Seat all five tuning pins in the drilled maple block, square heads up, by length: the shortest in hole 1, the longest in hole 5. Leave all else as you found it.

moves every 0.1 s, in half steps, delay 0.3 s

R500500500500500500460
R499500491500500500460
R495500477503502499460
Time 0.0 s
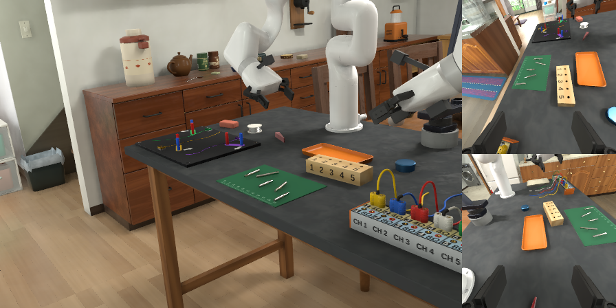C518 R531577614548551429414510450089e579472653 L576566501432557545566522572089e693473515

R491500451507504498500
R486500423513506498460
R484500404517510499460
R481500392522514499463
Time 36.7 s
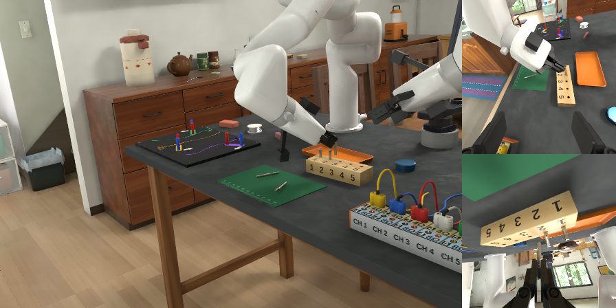C518 R555588539572559537465485592004e567507590 L576566501432557545566522572089e693473515

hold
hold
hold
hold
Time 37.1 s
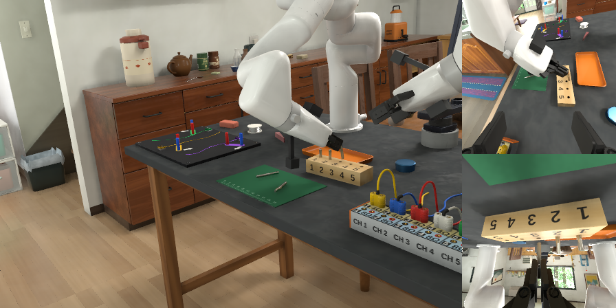C518 R558590538573557537455500590004e566507590 L576566501432557545566522572089e693473515

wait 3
R500496500497500503500
R500492500493500508500
R498490499490498516500
R498494499490498518500
R501502498490498516500
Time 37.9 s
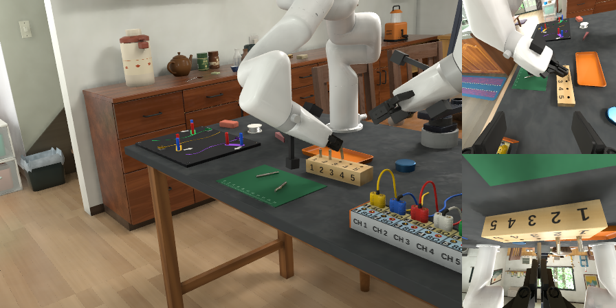C518 R558590539573558536455500590004e566507590 L576566501432557545566522572089e693473515

R500506500492500510500
R500504500496500505500
hold
hold
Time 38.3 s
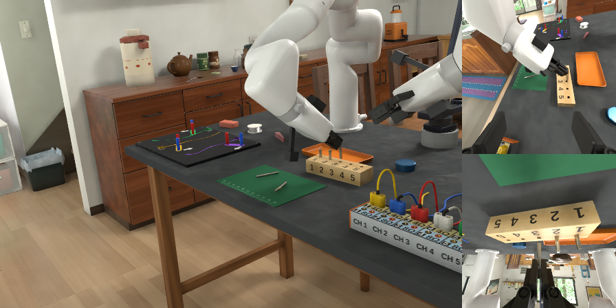C518 R557589538566567533455501589004e571500594 L576566501432557545566522572089e693473515

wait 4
R500502500
R501504498
R501506498
R500508500
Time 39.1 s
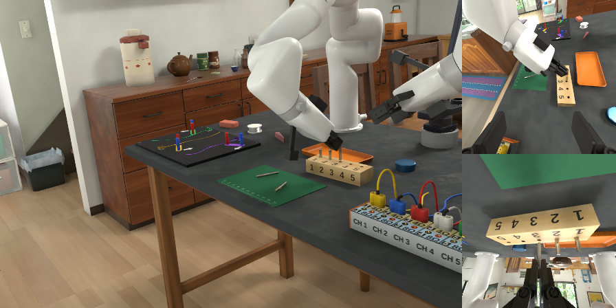C518 R557590538565569532455502589004e572499594 L576566501432557545566522572089e693473515

R500510500
R500512500
R500512500
R500510500
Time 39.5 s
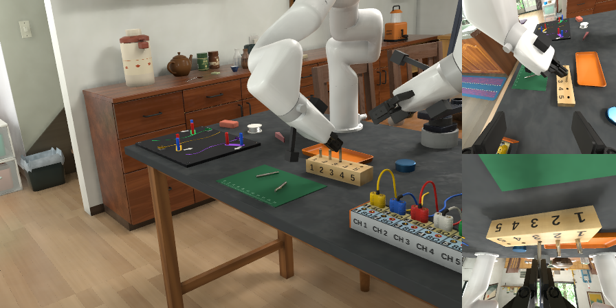C518 R557591538565569532454502589004e572499594 L576566501432557545566522572089e693473515

R500512500
R500512500
R500512500
R500512500
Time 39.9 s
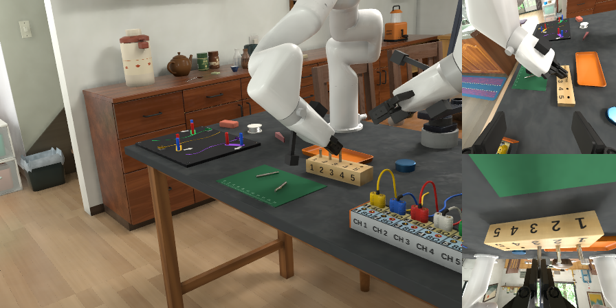C518 R557593538565569532455502589004e571500593 L576566501432557545566522572089e693473515

R500512500
R500512500
R500510500
R502508501
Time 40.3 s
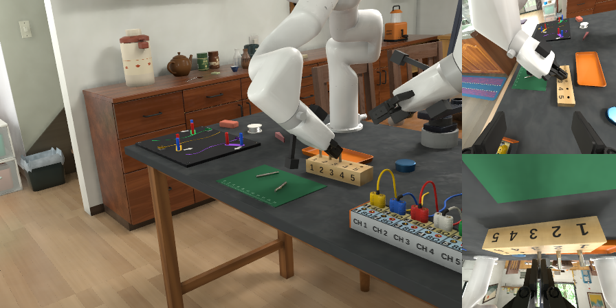C518 R557596538565569532455502589004e571501593 L576566501432557545566522572089e693473515

R500506500
hold
R500500500
hold
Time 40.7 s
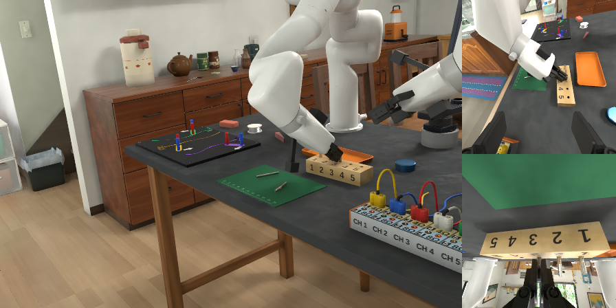C518 R557597538565569532455502589004e571502592 L576566501432557545566522572089e693473515

hold
hold
hold
hold
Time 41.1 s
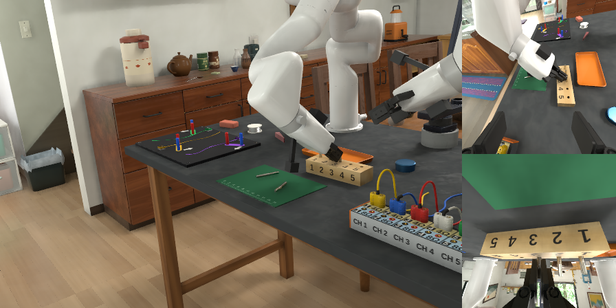C518 R557597538565569532455502589004e571502592 L576566501432557545566522572089e693473515

R500500500500500500514
hold
hold
hold
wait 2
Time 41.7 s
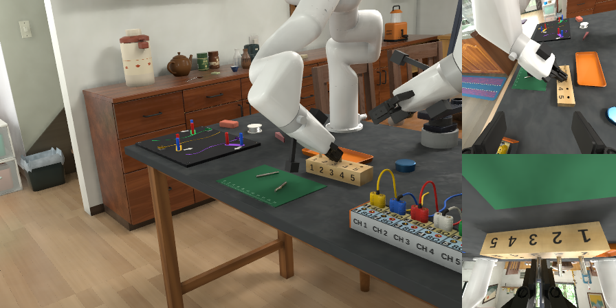C518 R557597538565569532455502589010e571502592 L576566501432557545566522572089e693473515

hold
hold
hold
hold
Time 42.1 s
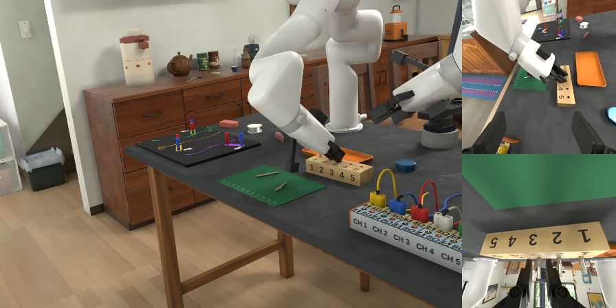C518 R557597538565569532455502589020e571502592 L576566501432557545566522572089e693473515

R498490499 L486500504498502499460
R492476499499500502500 L467500510496506499460
R480452502496500505500 L439500519491514497460
R471436511495500509500 L420502526485520493460
R461428533494500513500 L410502531482528492460
R454430554492500516500 L415504528480530489460
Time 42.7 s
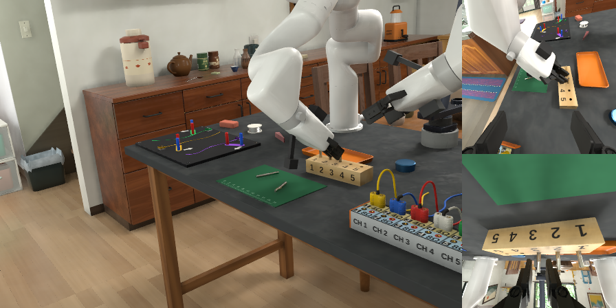C518 R556594538564570531455502589020e571501593 L572566502434559546568523569084e690473514

R451444578492500518500 L422506525480532489500
R447456588492500518500 L429506523482534490500
R451472595492500516500 L437510519485534489500
R450478597492498516500 L441510518485534489500
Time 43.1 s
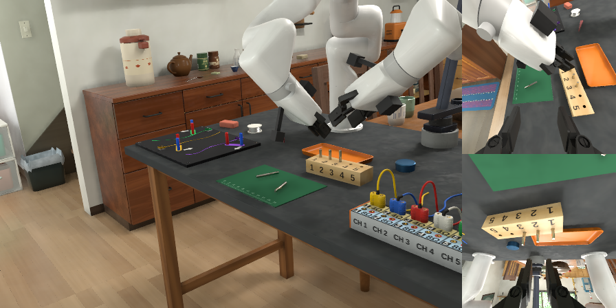C518 R549581546557577528455502589020e573491601 L554567508447568550582526552050e672471509

R448486599495498515500 L448512516487534487500
R450492599496500513500 L449514513489534488500
R445494600496500511500 L451518513489536488500
R446496598496500511500 L455520514489536488500
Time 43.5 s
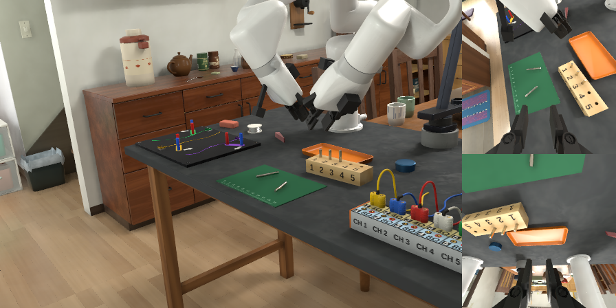C518 R538575565548585523454502589020e576479618 L542569512465578552593523528032e656474506

R450498591497498508500 L458522513491538489500
R453498583498500506500 L458526511494538487500
R460498569499500504500 L461532510496538488500
R467498554499500504500 L462538513497538489500
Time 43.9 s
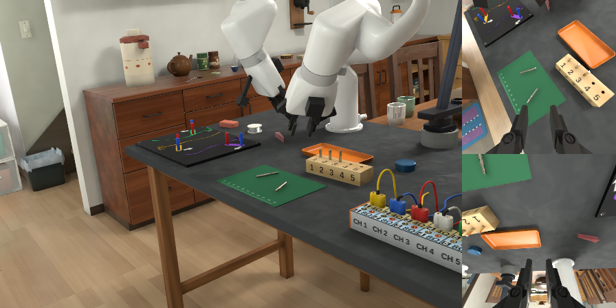C518 R528574585542589520454501589020e577474632 L533573515485584553599516502032e640480503

R478500535 L463544511497538489500
R484502522 L465554509499536489500
R492500510 L468566508501536490500
L472578508501534490500
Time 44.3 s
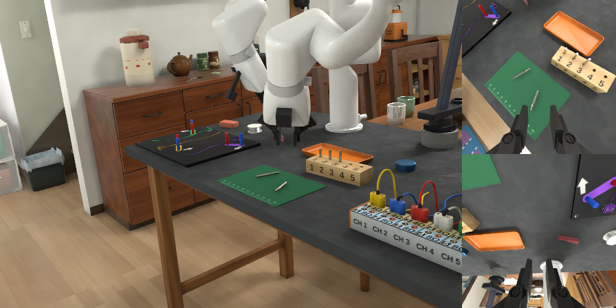C518 R521574598539590519454502589020e577473640 L525579518506586551597508475032e624492500

L482580504503528492500
L489572503501520496500
R500500500 L494550500501512498500
L497532503
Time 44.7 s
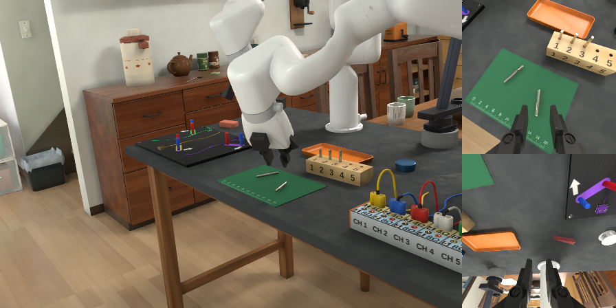C518 R519574600539590519454501589020e576473640 L519593519525585547588501453032e608514499

L498516499500502500500
hold
hold
hold
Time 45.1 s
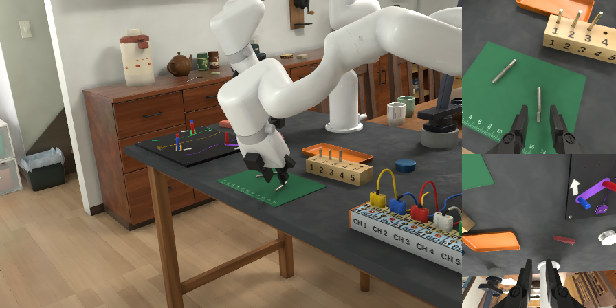C518 R519574600539590519454501589020e576473640 L518602519530584546584500446032e603530500

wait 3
L499502502502500501488
L499506502
L500510500500502500500
L500512500
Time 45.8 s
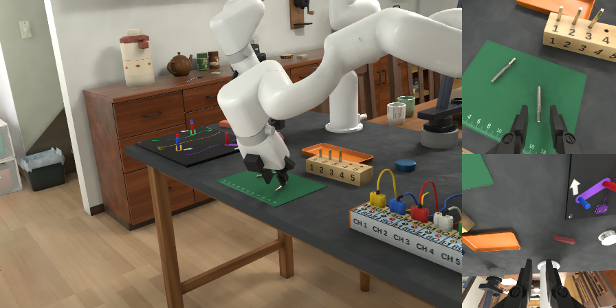C518 R519574600539590519454501589020e576473640 L518603519530584546584500446032e603530500

L500510500
L498512499
L500512500
L500512500
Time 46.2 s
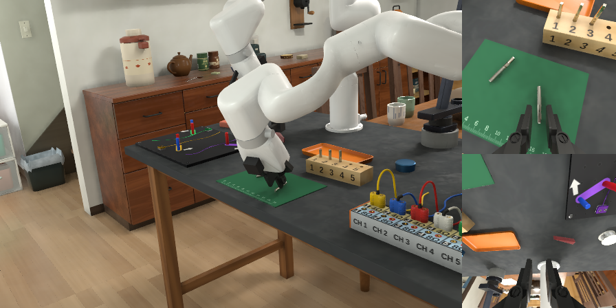C518 R519574600539590519454501589020e576473640 L518604519530584546584500445020e603532500

L500506500
L498508499
L500510500
L500500500
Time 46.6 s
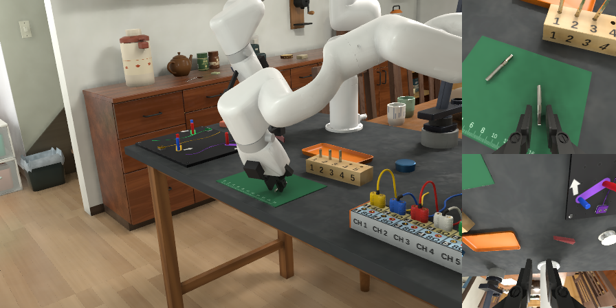C518 R519574600539590519454501589020e576473640 L518607519530584546584500445020e603533500

hold
hold
hold
hold
hold
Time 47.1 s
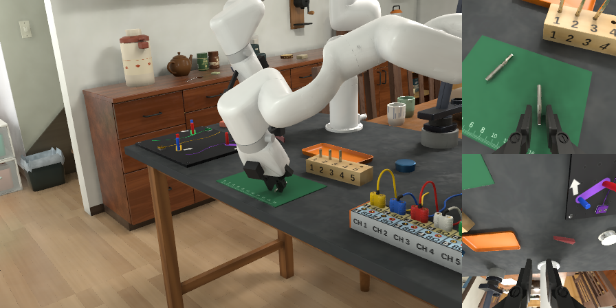C518 R519574600539590519454501589020e576473640 L518607519530584546584500445020e602533500

L500500500500500500480
hold
hold
hold
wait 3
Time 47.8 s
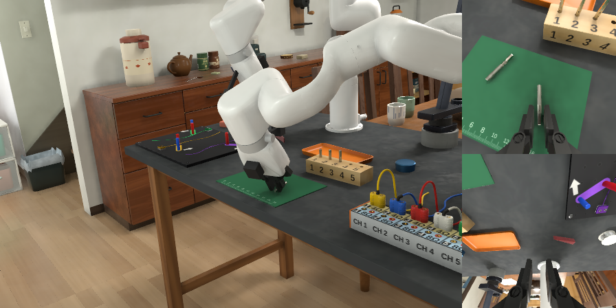C518 R519574600539590519454501589020e576473640 L518607519530584546584500445011e603533500

hold
hold
hold
hold
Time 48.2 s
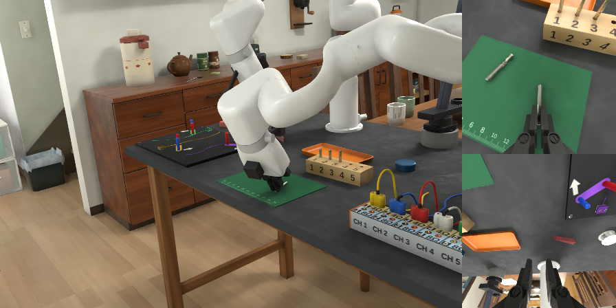C518 R519574600539590519454501589020e576473640 L518607519530584546584500445005e603533500

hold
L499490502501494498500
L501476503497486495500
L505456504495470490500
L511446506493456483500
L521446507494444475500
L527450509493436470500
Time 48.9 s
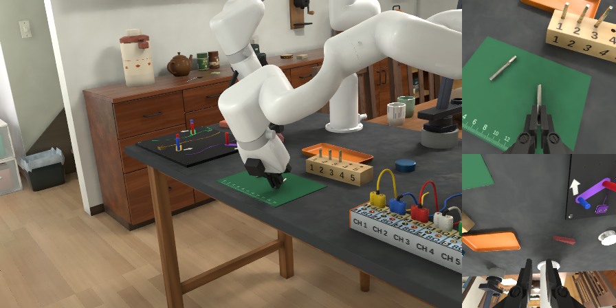C518 R519574600539590519454501589020e576473640 L518604520529584547587498451004e603531499

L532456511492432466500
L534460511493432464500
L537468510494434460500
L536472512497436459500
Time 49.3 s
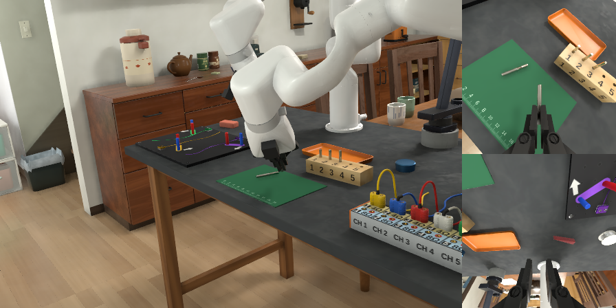C518 R519574600539590519454501589020e576473640 L522593521523581553597479489004e608515499

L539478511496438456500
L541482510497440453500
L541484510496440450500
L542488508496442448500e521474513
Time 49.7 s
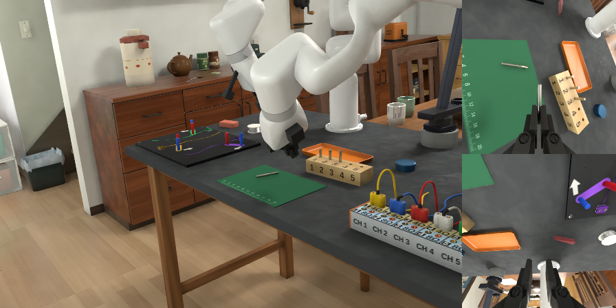C518 R519574600539590519454501589020e576473640 L529587524519578560583454533004e616502500

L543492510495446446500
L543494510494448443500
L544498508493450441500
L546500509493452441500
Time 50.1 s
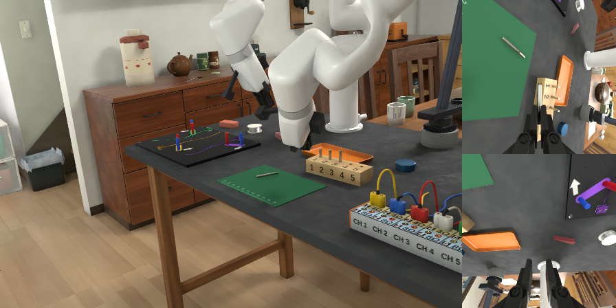C518 R519574600539590519454501589020e576473640 L538584526520573565542434562004e621495502

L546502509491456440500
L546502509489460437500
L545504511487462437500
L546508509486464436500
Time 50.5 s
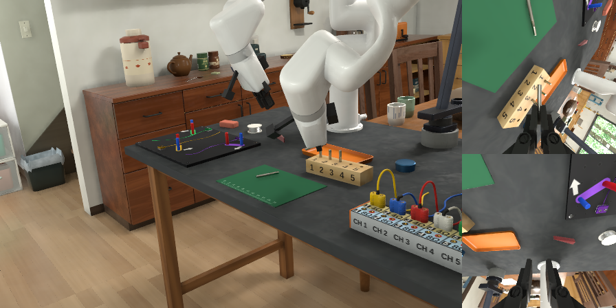C518 R519574600539590519454501589020e576473640 L547584527525568569490431572004e623493503

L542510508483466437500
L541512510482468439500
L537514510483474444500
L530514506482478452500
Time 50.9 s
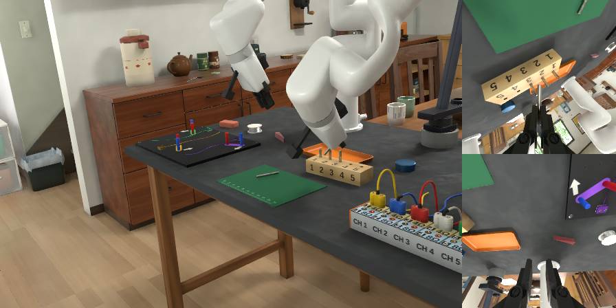C518 R519574600539590519454501589020e576473640 L556585529534562571445452569004e623492505

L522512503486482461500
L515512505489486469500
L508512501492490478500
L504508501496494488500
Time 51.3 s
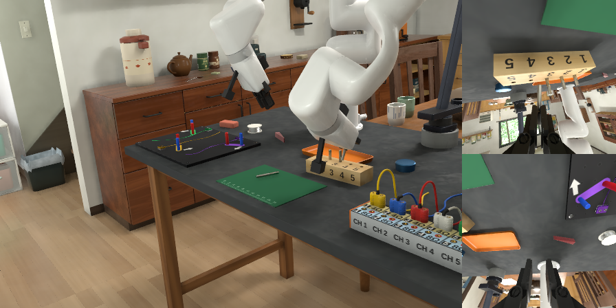C518 R519574600539590519454501589020e576473640 L563588530543556570421485560004e622494506

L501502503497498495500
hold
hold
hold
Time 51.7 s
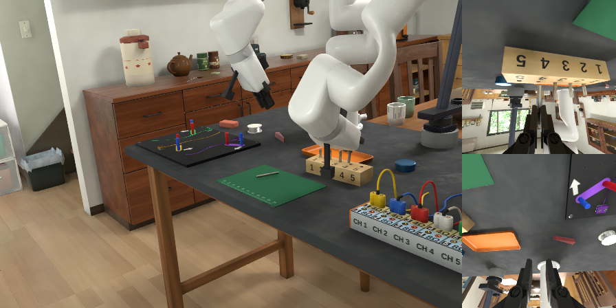C518 R519574600539590519454501589020e576473640 L564589531546554570417499555004e620496506

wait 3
L500496500503500497500
L500494500508500494500
L500498500514500490500
L502502501516500489500
L502506501514500490500
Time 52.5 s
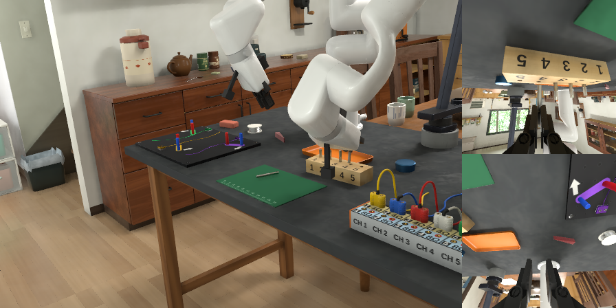C518 R519574600539590519454501589020e576473640 L564589531547553571417500555004e620496506

L500506500509500492500
hold
hold
hold
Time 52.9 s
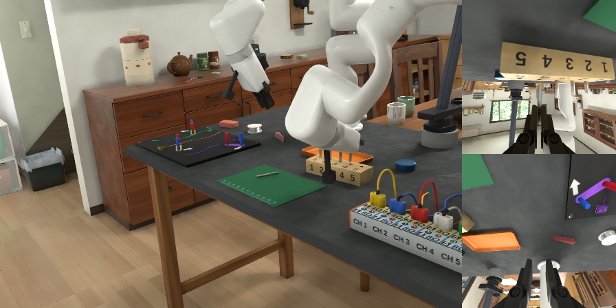C518 R519574600539590519454501589020e576473640 L564589531550543575417500555004e616501503

hold
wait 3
L500502500
L500506500
L502508501
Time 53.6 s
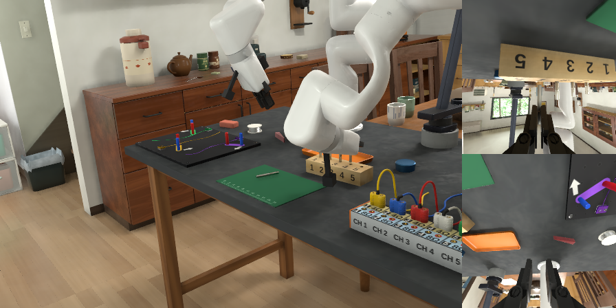C518 R519574600539590519454501589020e576473640 L564590531551541576417501556004e615502503

L502508501
L500508500
L500512500e494508506
L500512500
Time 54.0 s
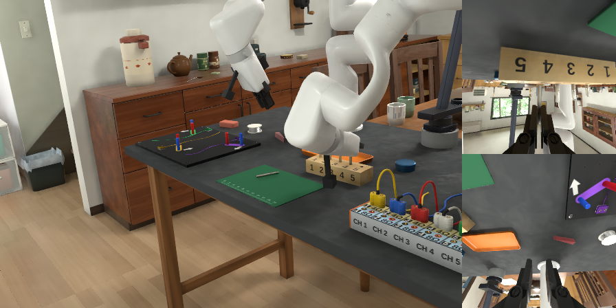C518 R519574600539590519454501589020e576473640 L565591531551541576417501556004e615503503

L500512500
L500512500
L500512500
L500510500
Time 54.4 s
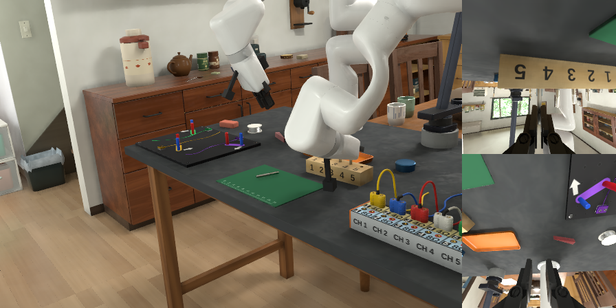C518 R519574600539590519454501589020e576473640 L565593531551541576417501556004e614504504

L500510500
L500508500
L500506500
L500504500
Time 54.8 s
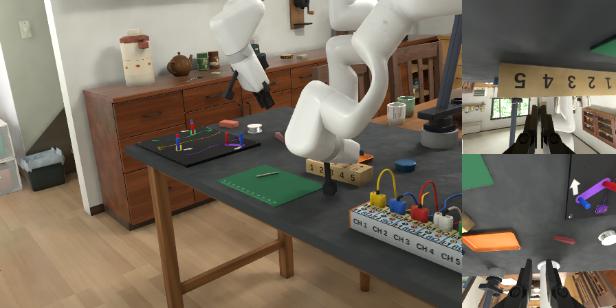C518 R519574600539590519454501589020e576473640 L565596531551541576417501556004e613505504

hold
hold
hold
L500500500500500500514
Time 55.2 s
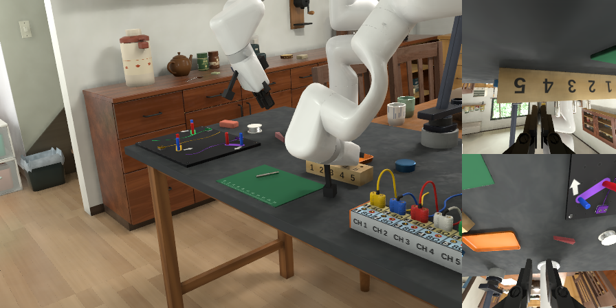C518 R519574600539590519454501589020e576473640 L565597531551541576417501556004e613506503

hold
hold
hold
hold
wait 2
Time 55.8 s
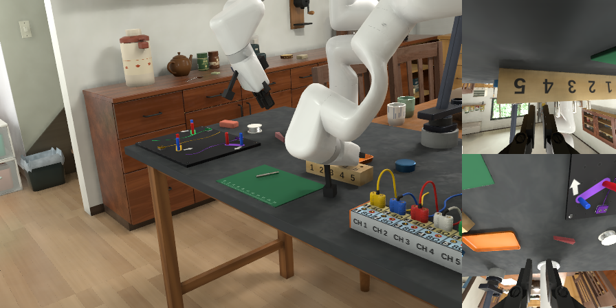C518 R519574600539590519454501589020e576473640 L565597531551541576417501556015e613506503

hold
L493490496501502504500
L485478493498502512500
L472468490494502523500
L464468494492502531500
L458476501489502534500
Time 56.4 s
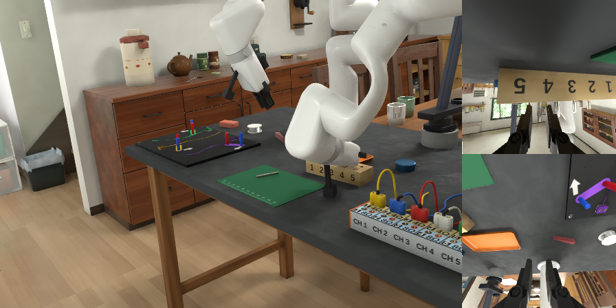C518 R519574600539590519454501589020e576473640 L564596531551541575417500556020e613506503

L454480504485502537500
L458488507483504539500
L460492508481504538500
L462496513480502535500
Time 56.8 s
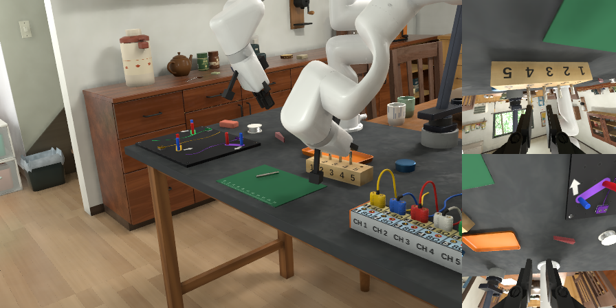C518 R519574600539590519454501589020e576473640 L557590530543554573419487557020e617499505

L462496513480502535500
L464498513478504535500
L466500514475504536500
L468502514474504533500
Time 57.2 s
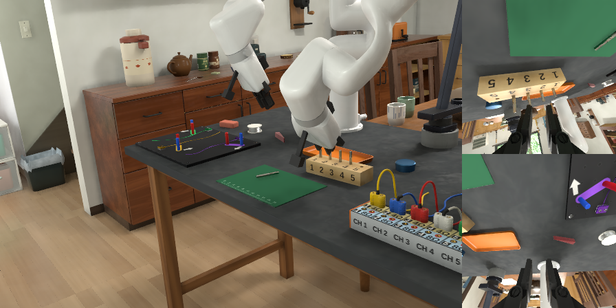C518 R519574600539590519454501589020e576473640 L549589531528571564426474562020e623493509

L468502514474504533500
L470504515473504531500
L471506518473504531500
L471506518472504533500
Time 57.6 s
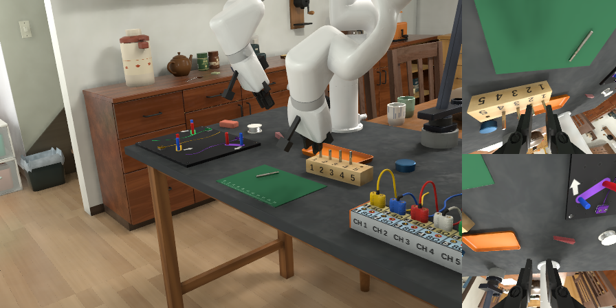C518 R519574600539590519454501589020e576473640 L542589534511585552435467568020e629487514

L471508518471504530500
L471510518469504530500
L470514520470506528500e508502540
L470516520470508528500
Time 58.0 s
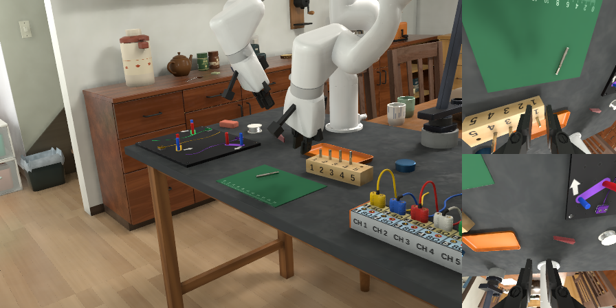C518 R519574600539590519454501589020e576473640 L536589537493593536444467576020e634484518

L468518521468508527500
L467522523466508525500
L467526523466508525500
L469532523467510523500
